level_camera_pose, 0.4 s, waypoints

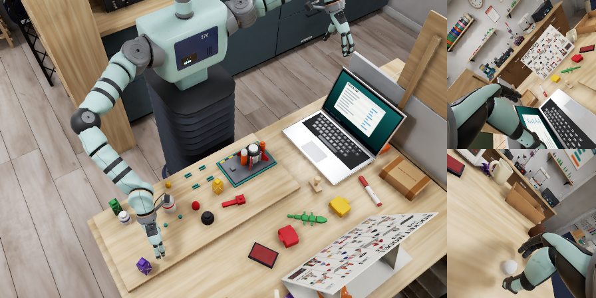R -239 1201 497, 1 100 -4, 28 -4 -96, 50, tips 13 7 105, 18 70 105, 3 70 105. L 366 814 1044, 0 100 0, -56 0 83, 81, tips 13 10 103, 18 -89 104, 3 -90 105. Base. Camera 1254, -2 80 60, 100 2 0
R440800374501600496528496404050t500500500i500500500m500500500 L591703511500600500444500583081t500500500i500500500m500500500 B500500500

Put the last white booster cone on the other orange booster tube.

R440805374501600496528496404018t499516500i500481500m500481500
